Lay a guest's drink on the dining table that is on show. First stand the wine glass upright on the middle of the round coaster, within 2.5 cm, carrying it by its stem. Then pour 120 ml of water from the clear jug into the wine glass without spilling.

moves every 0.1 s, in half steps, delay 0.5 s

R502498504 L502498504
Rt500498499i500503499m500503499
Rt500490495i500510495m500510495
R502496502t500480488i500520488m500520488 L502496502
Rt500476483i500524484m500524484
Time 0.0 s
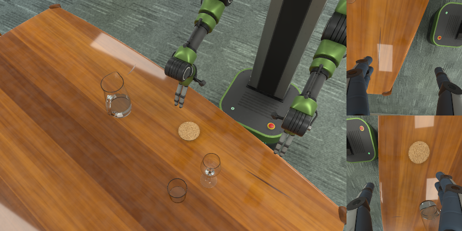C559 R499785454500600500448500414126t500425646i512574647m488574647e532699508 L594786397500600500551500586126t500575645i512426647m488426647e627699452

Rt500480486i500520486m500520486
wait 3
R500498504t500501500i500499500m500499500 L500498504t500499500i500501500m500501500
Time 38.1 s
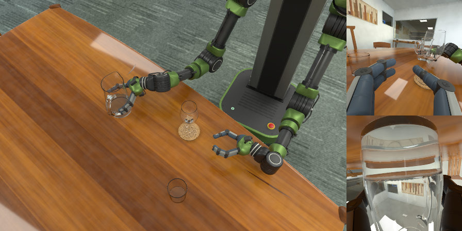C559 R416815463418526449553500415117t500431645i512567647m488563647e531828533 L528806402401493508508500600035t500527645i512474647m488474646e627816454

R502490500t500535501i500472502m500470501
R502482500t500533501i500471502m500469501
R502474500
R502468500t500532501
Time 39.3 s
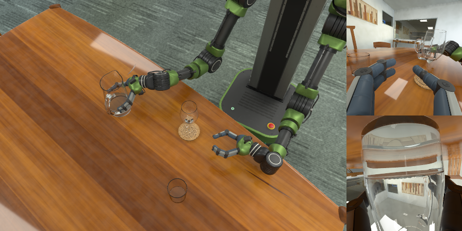C559 R415812463418526449553500415107t500438646i512564647m488561647e530827532 L528806402401493508508500600035t500527645i512474647m488474646e628816454

hold
hold
R506488500
hold
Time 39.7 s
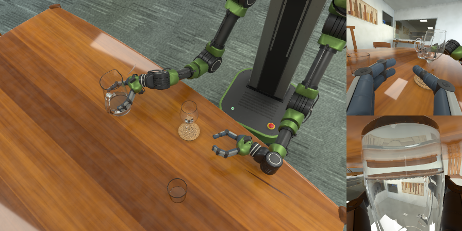C559 R416810463418526449553500415107t500438646i512564647m488561647e530827532 L528806402401493508508500600035t500527645i512474647m488474646e628816454

hold
hold
R504492502
hold
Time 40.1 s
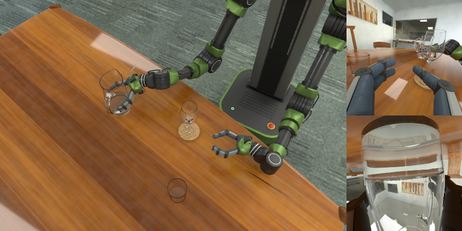C559 R416810463418526449553500415107t500438646i512564647m488561647e530827532 L528806402401493508508500600035t500527645i512474647m488474646e628816454

hold
R512480505
R522466505498498498500
R536458506498492500500
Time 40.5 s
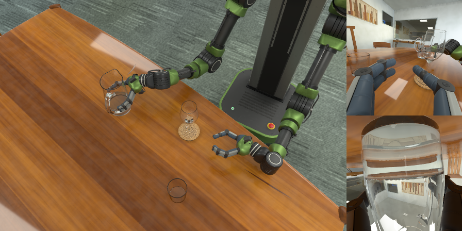C559 R416810463418526449553500415107t500438646i512564647m488561647e530827532 L528806402401493508508500600035t500527645i512474647m488474646e628816454

R548456508498486500500
R558462511496476500500
R566464511492468500500
R573464514490462500500
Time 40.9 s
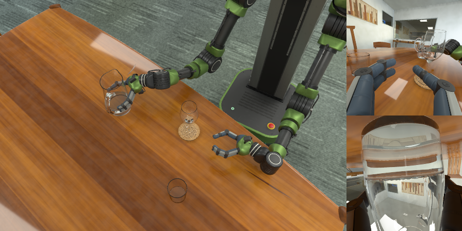C559 R416810463418526449553500415107t500438646i512564647m488561647e530827532 L528806402401493508508500600035t500527645i512474647m488474646e628816454

R580464512488460499500
R584466512488458499500
R584468510486456499500
R584470510486456497500
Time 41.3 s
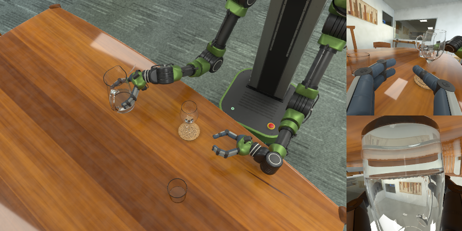C559 R422804464422526443558499419107t500438646i512564647m488561647e532829534 L528806402401493508508500600035t500527645i512474647m488474646e628816454

R582470510486456497500
R584470508486456495500
R582472506486456495500t500531501i500470502m500468501
R584472504486456493500
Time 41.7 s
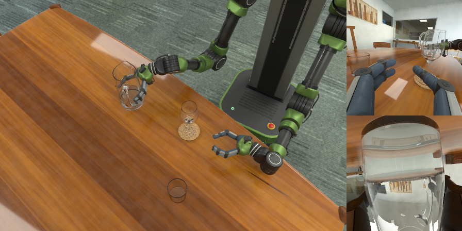C559 R433800465435523427574495433107t500438646i512564647m488561647e538833541 L528806402401493508509500600035t500527645i512474647m488474646e628816454

R582472504486458493500
R582474504486458491500
R580474502486456491500
R580474502488456489500
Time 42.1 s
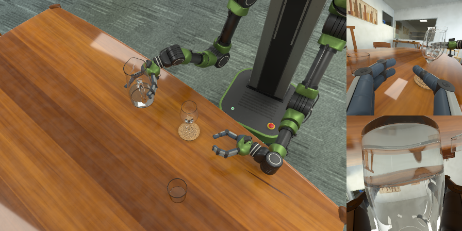C559 R446797466455518413587490452107t500438646i512564647m488561647e543836548 L528806402401493508509500600035t500527645i512474647m488474646e628816454

R580476500488456489500
R580474500488456489500
R580476498489456487500
R578474498491458488500
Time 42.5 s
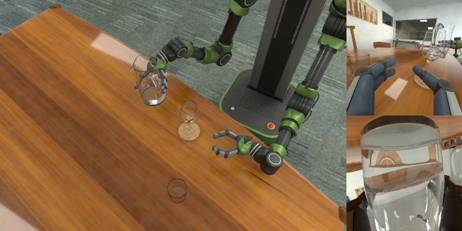C559 R457794466473513404595485472107t500438646i512563647m488560647e546838552 L528806402401493508508500600035t500527645i512474647m488474646e627816454

R578476498491458486500
R576476496491458486500
R576476496493456486500
R574476494493456484500
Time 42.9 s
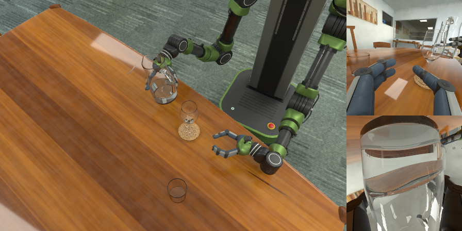C559 R470791466497507400598479495107t500438646i512563647m488560647e547838554 L528806402401493508508500600035t500527645i512474647m488474646e627816454

R574476494493456484500
R574476494495458482500
R574476492495458482500
R572476491497458482500
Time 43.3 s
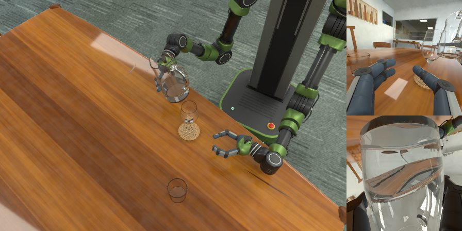C559 R483788465520501402594473519107t500437646i512563647m488560647e546838555 L528806402401493508508500600035t500527645i512474647m488474646e627816454

R571476489497458482500
R569476489499460482500
R567478489499460480500
R565478489501460480500
